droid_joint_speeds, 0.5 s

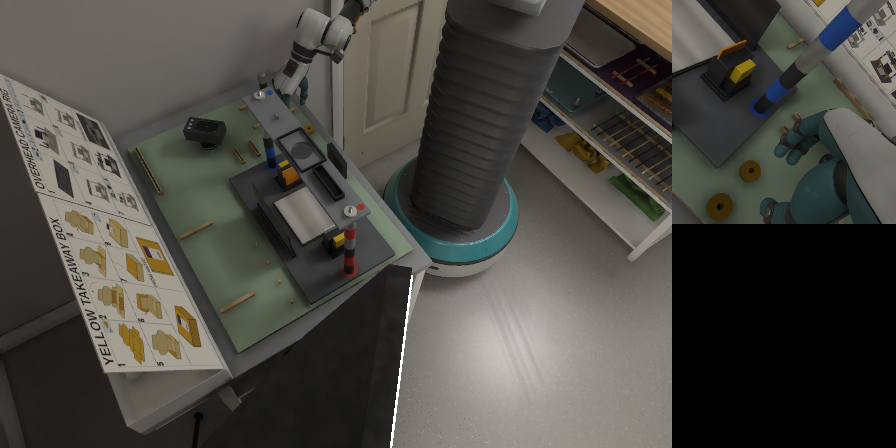R joints -4 40 106 25 -66 27, 433 -434 924, -2 0 -100, 97 -25 -2, 42, tips 15 19 124, 24 76 125, 6 76 125, -10 40 65, -21 39 59. Torso joints 447. Base. Camera 1266 156 1948, -46 -26 -85, -48 88 -1

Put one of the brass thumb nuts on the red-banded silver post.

[-0.20, -0.10, -0.07, 0.10, 0.36, -0.39, 0.53, -0.001, -0.004, -0.001, 0.000, 0.000, 0.000, 0.000, 0.002, 0.000, -0.001, 0.000, 0.002, -0.001, -0.001, 0.002, 0.000, 0.000, 0.000, 0.000]
